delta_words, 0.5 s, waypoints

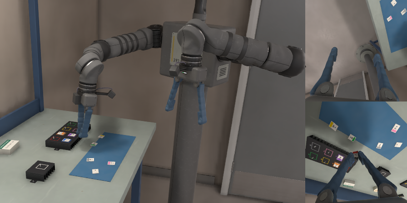R -232 489 1018, -10 99 -6, 50 0 -87, 14. L 129 346 905, 0 100 0, -69 0 72, 124. Camera 1404, 2 32 95, 100 -6 0

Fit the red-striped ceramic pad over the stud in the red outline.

R left 104 down 3 away 12 tipnear 1 cw 39 tipleft 3 close 4
